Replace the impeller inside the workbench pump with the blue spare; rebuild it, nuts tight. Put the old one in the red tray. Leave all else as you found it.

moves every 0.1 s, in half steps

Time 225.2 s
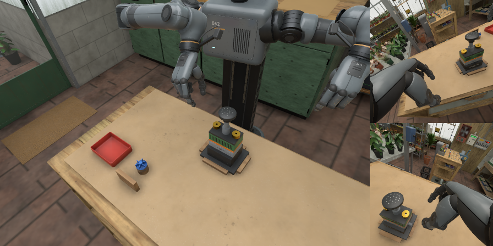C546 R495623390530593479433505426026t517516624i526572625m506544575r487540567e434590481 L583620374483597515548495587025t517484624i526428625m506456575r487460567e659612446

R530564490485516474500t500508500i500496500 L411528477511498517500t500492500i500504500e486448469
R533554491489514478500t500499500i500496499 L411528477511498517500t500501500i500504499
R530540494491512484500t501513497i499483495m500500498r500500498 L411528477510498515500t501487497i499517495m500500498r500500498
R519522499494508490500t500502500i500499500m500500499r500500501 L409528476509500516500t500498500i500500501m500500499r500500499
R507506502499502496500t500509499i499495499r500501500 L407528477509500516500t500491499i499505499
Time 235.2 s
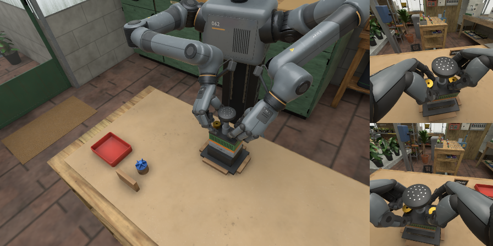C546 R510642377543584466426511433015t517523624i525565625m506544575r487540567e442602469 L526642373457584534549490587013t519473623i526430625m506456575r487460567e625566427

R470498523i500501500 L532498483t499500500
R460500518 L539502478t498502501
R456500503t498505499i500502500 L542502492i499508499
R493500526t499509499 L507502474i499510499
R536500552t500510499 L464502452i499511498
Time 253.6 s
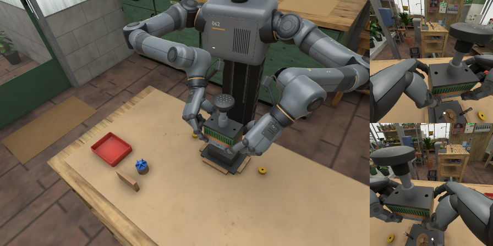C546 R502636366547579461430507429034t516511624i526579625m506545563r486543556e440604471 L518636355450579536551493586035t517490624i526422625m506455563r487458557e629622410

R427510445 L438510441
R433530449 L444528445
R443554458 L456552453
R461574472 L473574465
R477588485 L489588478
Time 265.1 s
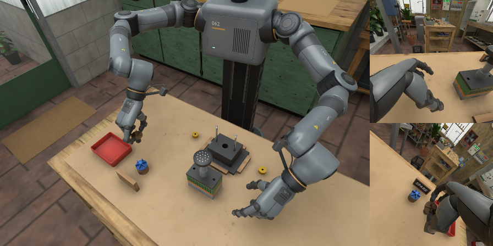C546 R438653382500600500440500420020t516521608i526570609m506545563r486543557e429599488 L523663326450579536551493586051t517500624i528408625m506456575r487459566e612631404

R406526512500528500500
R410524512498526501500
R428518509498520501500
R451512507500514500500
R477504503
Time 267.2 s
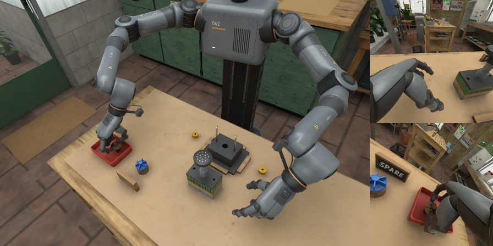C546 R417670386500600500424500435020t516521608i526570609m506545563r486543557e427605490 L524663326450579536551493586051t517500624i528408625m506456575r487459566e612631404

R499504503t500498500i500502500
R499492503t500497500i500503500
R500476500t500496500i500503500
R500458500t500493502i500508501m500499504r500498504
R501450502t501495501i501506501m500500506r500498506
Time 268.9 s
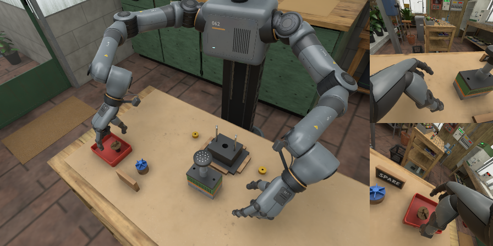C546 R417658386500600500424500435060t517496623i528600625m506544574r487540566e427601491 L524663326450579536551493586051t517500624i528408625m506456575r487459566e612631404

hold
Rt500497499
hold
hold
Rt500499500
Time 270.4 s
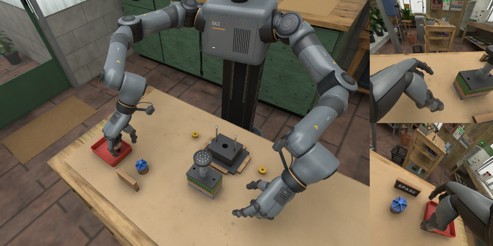C546 R430658375500600500422500437037t517509624i527583625m506544574r487540566e434601479 L524663326450579536551493586051t517500624i528408625m506456575r487459566e612631404

R542498466500502500500t500510500i499489500
R544500465498502501500t500509500i499488500
R542498466498502501500t500507500i499488500
R537498468500504500500t500507500i499494500
R533500474t500499499i500497499
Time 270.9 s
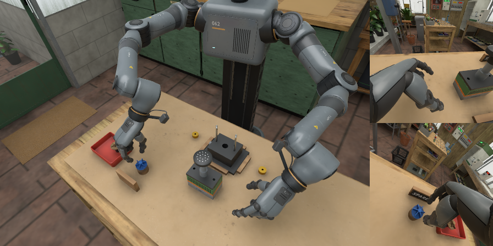C546 R442657365500600500420500439018t517522624i525568625m506544574r487540566e443601469 L524663326450579536551493586051t517500624i528408625m506456575r487459566e612631404

R520500486t500505499i499492498m500500499r500501499
R505498496t500504500i500499500m500500501r500500501
Rm500500501r500500501
Rt500501500i500501500
Rt500501500i500501500
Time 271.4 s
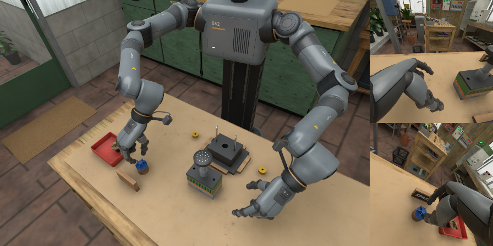C546 R443657364500600500420500439013t517525623i525565625m506544575r487540567e445601467 L524663326450579536551493586051t517500624i528408625m506456575r487459566e612631404

Rt500501500
R500506500
R498520501
R497530499
R499530498
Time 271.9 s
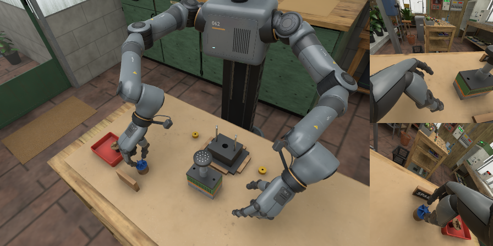C546 R443662364500600500420500439012t517526624i525566625m506544575r487540567e445603467 L524663326450579536551493586051t517500624i528408625m506456575r487459566e612631404

R500526500
R501522502
R501516502
R500510500
R500506500
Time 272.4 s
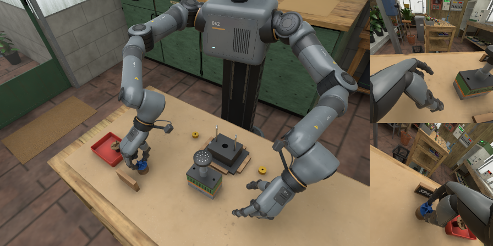C546 R443666364500600500420500439012t517526624i525566625m506544575r487540567e445605466 L524663326450579536551493586051t517500624i528408625m506456575r487459566e612631404

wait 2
R500504500t500503500i500498500
Rt500505500i500496500
hold
Rt500505500i499495500
Rt501503499i500497499m500500499r500500499
Rt501508498i499493498m500500497r500500498
Rt501512496i499489496r500500497
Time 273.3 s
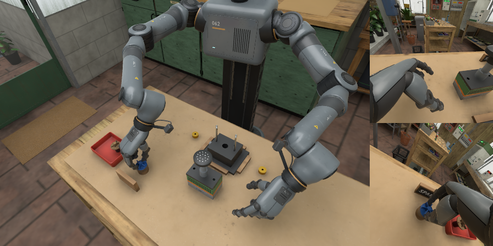C546 R443666364500600500420500439009t517529624i525564625m506544574r487540566e445605466 L524663326450579536551493586051t517500624i528408625m506456575r487459566e612631404

Rm500500497r500500497
Rm500500497r500500497
Rm500500497r500500497
Rm500500497r500500497
hold
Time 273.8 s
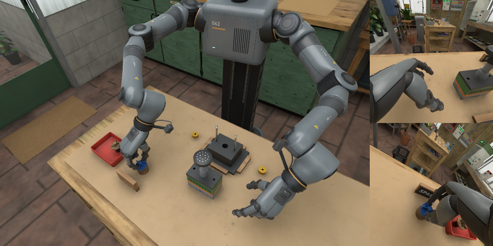C546 R443666364500600500420500439009t516529623i525564625m506544569r487540561e445605466 L524663326450579536551493586051t517500624i528408625m506456575r487459566e612631404

Rm500500497r500500497
R501502502
R501484502m500500497r500501498
R503460501
R509432501500496500500
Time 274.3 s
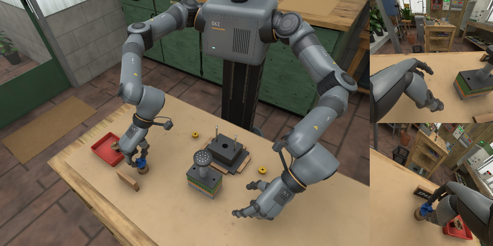C546 R443661364500600500421500439009t515529623i525564625m506544565r487541558e445603467 L523664326450579536551493586051t517500624i528408625m506456575r487459566e612631404

R521418505500490500500m500501498r500501499
R549430509500478500500e489476515
R574454512500466500500e487490511
R582468512500462500500
R584470512500462500500
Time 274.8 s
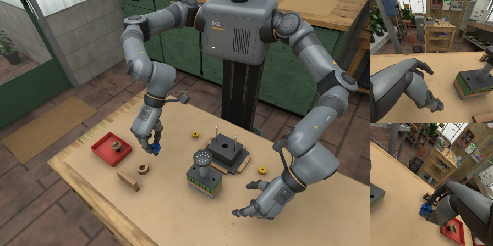C546 R460646366500600500440500420009t515529623i525564625m506545563r487542557e442598470 L524663326450579536551493586051t517500624i528408625m506456575r487459566e612631404

R582472512500464500500
R585472514502462499500
R585474514502462499500
R584474512499462498500
R584474512499462498500
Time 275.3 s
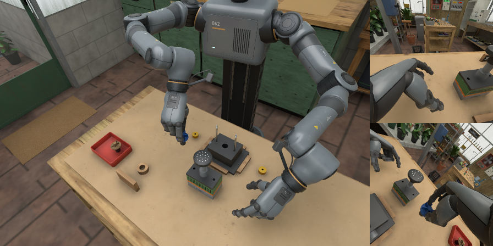C546 R483639370500600500472500404009t515529623i525564625m506545563r487542557e443596470 L524663326450579536551493586051t517500624i528408625m506456575r487459566e612631404

R587476513500462500500
R595480516500464500500
R604488517500466500500
R605500516500468500500
R597514515502474499500
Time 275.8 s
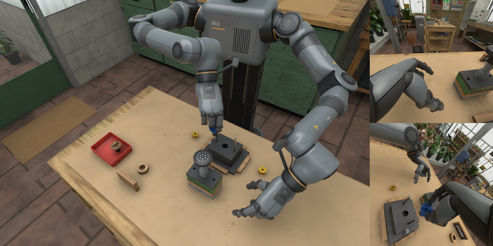C546 R510636374499600500504500400009t515529623i525564625m506545563r487542557e449595465 L524663326450579536551493586051t517500624i528408625m506456575r487459566e612631404

R562540510501484497500
R530562505499492498500
R507566502
R500552500
R498528501
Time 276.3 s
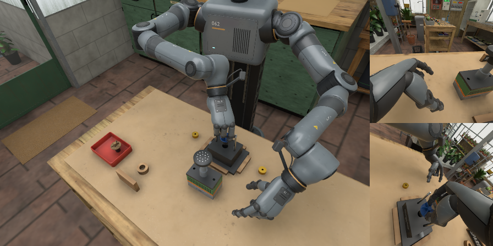C546 R517650375500600500510500400009t515529623i525564625m506545563r487542557e451601462 L523664326450579536551493586051t517500624i528408625m506456575r487459566e612631404

hold
hold
hold
hold
R500500500
R500502500499500498500
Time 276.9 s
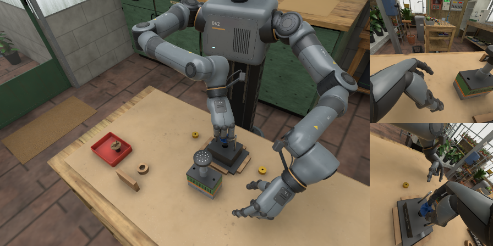C546 R517651375500600500510500400009t515529623i525564625m506545563r487542557e451602462 L524663326450579536551493586051t517500624i528408625m506456575r487459566e612631404

R497504499498500494500
R495506498
R497506499
R500504500
R502504499
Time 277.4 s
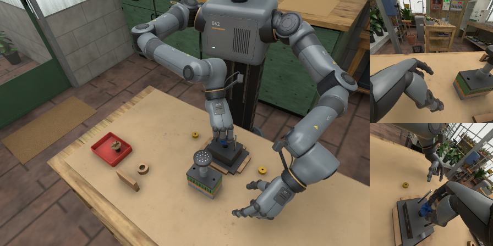C546 R516652374503600499509499400009t515529623i525564625m506545563r487542557e450603463 L524663326450579536551493586051t517500624i528408625m506456575r487459566e612631404

R500504500
R498504501
R498504501
R500506500
R501508502
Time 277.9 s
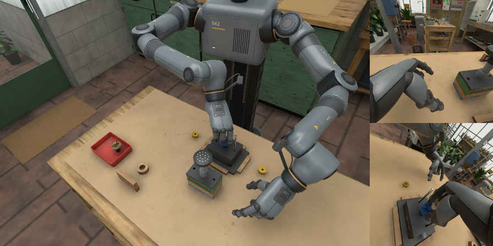C546 R516654374503600499509499400009t515529623i525564625m506545563r487542557e450604463 L524663326450579536551493586051t517500624i528408625m506456575r487459566e612631404

R501508502
R500510500
R500510500499500498500
R500510500
R500510500
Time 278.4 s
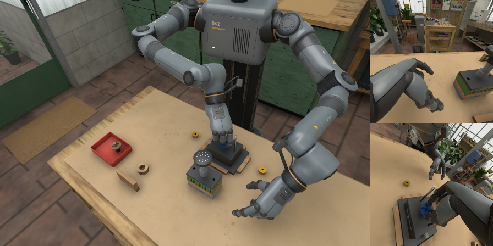C546 R516657374503600499509498400009t515529623i525564625m506545563r487542557e450605463 L524663326450579536551493586051t517500624i528408625m506456575r487459566e612631404

R501512502
R501512502
R500510500
R500508500
hold
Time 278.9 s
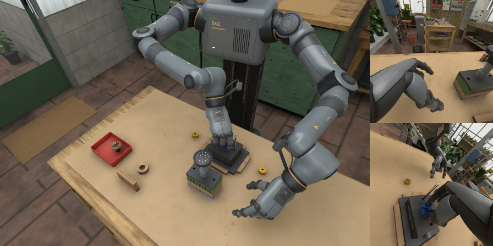C546 R516660374503600499509498400009t515529623i525564625m506545563r487542557e450606463 L524663326450579536551493586051t517500624i528408625m506456575r487459566e612631404

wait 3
R498500501t502510497i499489496m500500501r500501500
R498502501t502501500i500498499m500499504r500500502
Rt501487500i501512500m500498507r500499505
Rt501480500i502519500m500500506r500497508
Rt501479500i502518500m500500506r500498507
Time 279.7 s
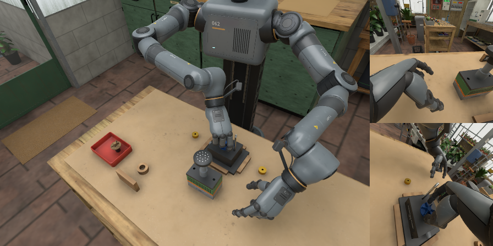C546 R516660374503600499509498400017t517523623i526570625m506543569r487541560e450607463 L524663326450579536551493586051t517500624i528408625m506456575r487459566e612631404

R500498500t500489500m500500506r500500505
R502490499501500502500m500500504
R503480501501500504500
R503476501502500506500t500501500
R503480501
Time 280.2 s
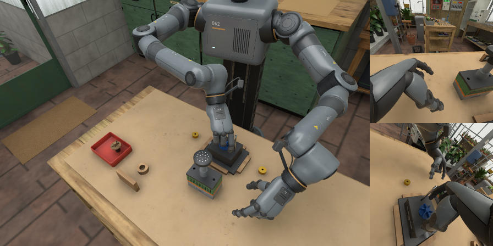C546 R516656374501600500510500400040t517508623i527584625m506544575r487541567e451604462 L524663326450579536551493586051t517500624i528408625m506456575r487459566e612631404

R502488499
R500496500
hold
hold
R500478500t500497500i500503500
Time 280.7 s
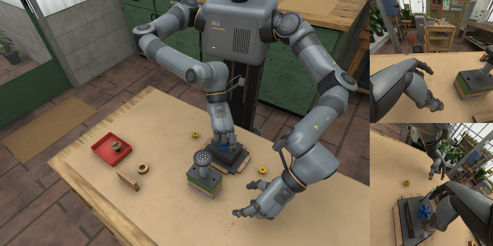C546 R516655374500600500509500400039t517509623i527584625m506544575r487541567e451604462 L524663326450579536551493586051t517500624i528408625m506456575r487459566e612631404

R500452500t500492500i501508500
R498428501
R491416504501504502500
R463434504501516502500e491470510
R435464504500528500500e476486520
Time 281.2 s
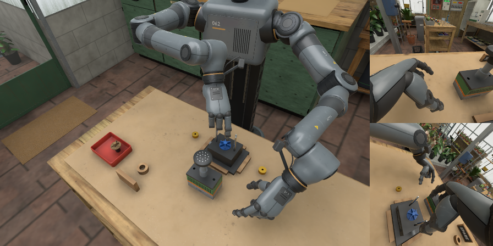C546 R511637375500600500501500400051t517501623i528592625m506544575r487541567e450596463 L524663326450579536551493586051t517500624i528408625m506456575r487459566e612631404

R420486504500534500500
R415496504499536498500
R421504501499534498500
R428510498499532496500
R441522493496530489500
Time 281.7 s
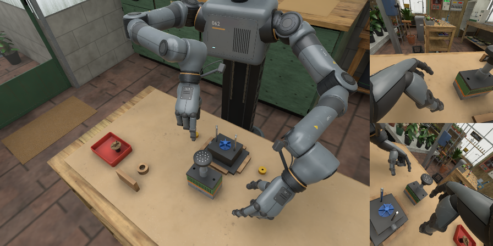C546 R490637375503600498469499405051t517501623i528592625m506544575r487541567e443594470 L524663326450579536551493586051t517500624i528408625m506456575r487459566e612631404

R454532486493528481500
R467540483491524478500
R477544481489520477500
R483548479488520475500
R485548478487520473500 L499500503
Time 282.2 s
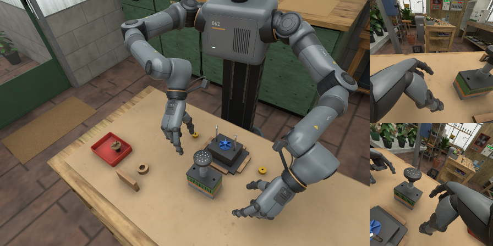C546 R483649369524596486449500414051t517501623i528592625m506544575r487541567e438603474 L524663326450579536551493586051t517500624i528408625m506456575r487459566e612631404

R485548478485518474500 L487506510
R483548479486518475500 L475514519
R483548479487520473500 L467520526
R485550478487520473500 L465520527
R489552477486518475500 L464520527
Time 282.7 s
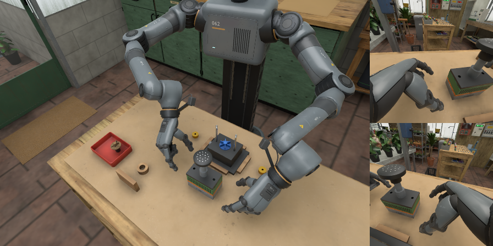C546 R479663362542585468435504424051t517501623i528592625m506544575r487541567e436614476 L516668332450579536551493586051t517500624i528408625m506456575r487459566e611634405

R497556475487516479500 L465520527
R506550478492510486500 L469520525
R514538481497506493500 L472516522e496504500
R512520491 L485508512
L495502504
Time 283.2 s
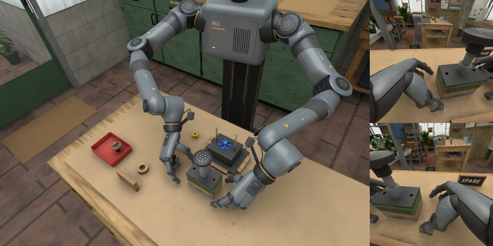C546 R481673357548579461430508429051t517501623i528592625m506544575r487541567e440622475 L509672337450579536551493586051t517500624i528408625m506456575r487459566e610636405

R500498500
hold
R504500499t500503500i500496500 L498500501t500498500i500503500
R515502490500498500500t500505500i499494500 L490502508t500496500i500505500
R528506478t500505500i499494500 L481506516500498500500t500496500i500505500
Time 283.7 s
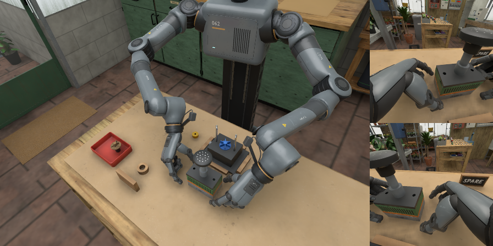C546 R483673356548579462431507428045t517504623i527587625m506544575r487541567e441622473 L508672338450579536551493586047t517497624i527411625m506456575r487459566e610636405

R533506474500498500500t500505500i499494500 L476510520t500496500i500505500
R532506477t500505500i499494500 L477510518t500496500i500505500
R518504486t500504500i499494500 L487504510i500505500
Rt500503500i500495500 L495500504500498500500t500497500i500505500
Rt500503500i500500501 Lt500497500i500505500
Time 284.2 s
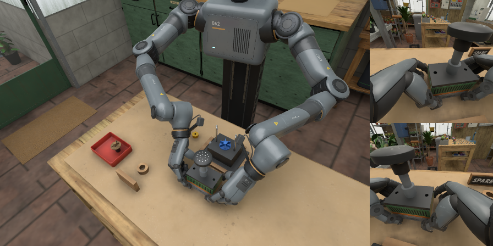C546 R489674352548579462431507428037t517509623i527581625m506544575r487541567e446623468 L504674341450579535549493587038t517493624i527419625m506456575r487459566e609638406

Rt500505500i499494500m500500499r500500499 Li500505500
R500500500t501511499i499487498m500500497r500500497 Lt500498500i500501500
Rt501517499i498481497 Li500504500
Rm500500497r500500497 Lt500491500i499510499m500500498r500500498
Rt501519498i498480497m500500497r500500497 Lt501484499i499517497m500500497r500500497
Rt502519498m500500497r500500497 Lt501482499i499517497m500500497
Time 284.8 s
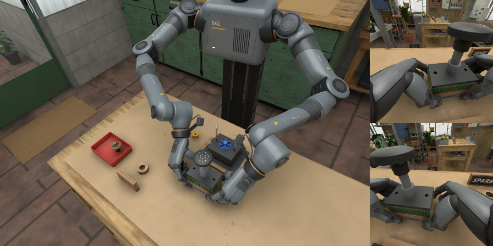C546 R489674352548579462431507428034t516511624i526579625m506544570r487541562e446623468 L504674341450579535549493587035t517491624i526422625m506456572r487459564e609638406

Rm500500497r500500497 Lt501481498i498519496m500500497r500500497
R501498502 L500496500t501481498m500500497r500500497
R501482502m500500497r500501497 L501482502m500500497r500500497
R501462502 L503462501500502500500m500500497r500500497
R504434505m500500497r500501498 L503434503
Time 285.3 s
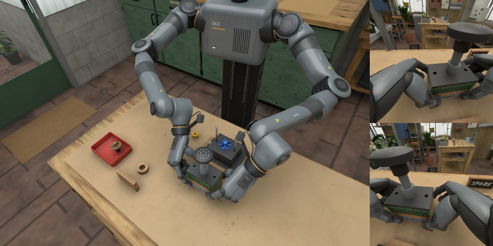C546 R489669352548579462431507428034t516511624i526578625m506544566r487542558e445621468 L504668341450579536550492586034t516490624i526422625m506456568r487459560e610637405

R506416510500502500500 L505414507500504500500t503481498m500500497r500499497
R507408512m500501498r500501499 L506406509
R508410514500502500500 L504406511501504502500
R510410515500502500500 L508408514m500499498r500499499
R516414524500502500500 L513414521500504500500e517462495
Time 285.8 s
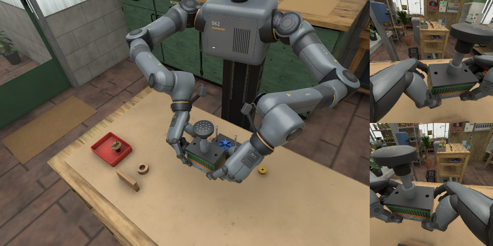C546 R491645355547579460429507430035t516511624i526578625m506545564r486543557e443611469 L506644344451579537552493585035t516490624i526422625m506456564r487458557e612628403

R527428541 L524428538500504500500
R540448557500500500500e483482516 L537448556
R549472569 L545472570500502500500
R551490574 L549490575
R552500576 L550498577
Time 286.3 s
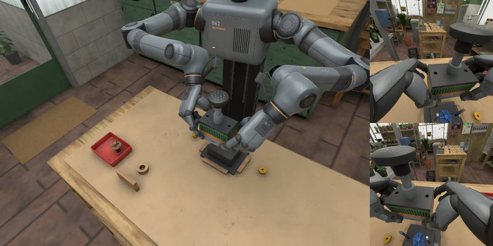C546 R502635372546579460428507431035t516511624i526579625m506545564r486543557e438605473 L518635361451579537553493585035t516490624i526422625m506455564r486458557e627622409

R548502571 L544502573
R536510552 L532510554
R522516528 L519516531
R511514511 L505514513
R503506501
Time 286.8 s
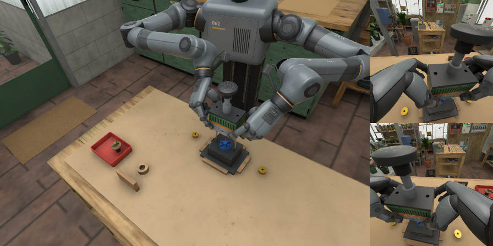C546 R509638382546579460428507431035t516511624i526579625m506545564r486543557e437605475 L524637370451579537553493585035t515490624i526423625m506455564r486458557e639619417

Rt504520498i498481496 L498500501500502500500
hold
hold
Lt504481498
R503500497503498501500 L499506498503500503500
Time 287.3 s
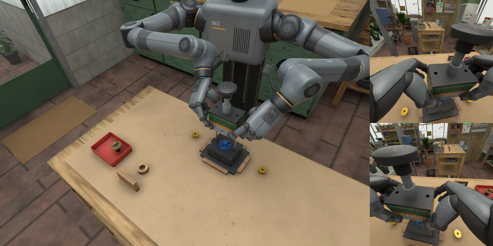C546 R509638382546579460428507431035t516511624i526578625m506545564r486543557e437605475 L524637370452579537553493584035t516490624i526423625m506455564r486458557e639619417

R502502495506498504500 L499510498506500504500
R503506497 L499512498504500505500
R501510497 L500510500
R502510499 L499512503
R500510500 L499512503500500500500
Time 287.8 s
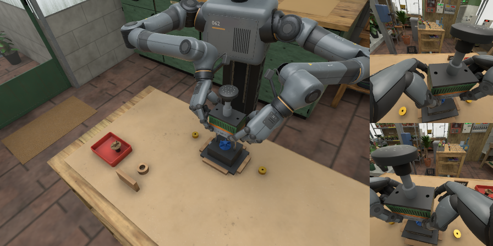C546 R509640381545581462428508431035t516511624i526578625m506545564r486543557e438605474 L524640370450577539553492584035t516490624i526422625m506455564r486458557e639621418

R500498500 L500498500500500500500
hold
hold
L499498503t505481498
hold
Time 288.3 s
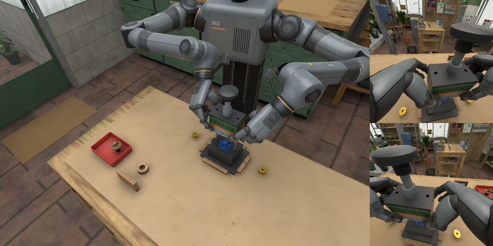C546 R509640381545581462428508431035t516511624i526578625m506545564r486543557e437605474 L524640370449577539553492585035t517490624i526423625m506455564r486458557e639621418

hold
hold
R503502501 L499502503502500499500
R503504501 L499504503
R502506499 L499506503
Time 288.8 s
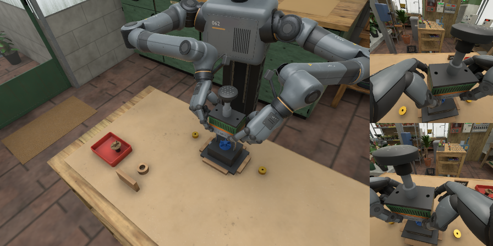C546 R509640381545581463428508431035t516511624i526578625m506545564r486543557e437605474 L524640370450577539553491584035t517491624i526423625m506455564r486458557e639621417

R502506499 L499508503
R503508501 L499508503
R503508501 L499506503
R501506502 L499506503
R502506499 L499506503
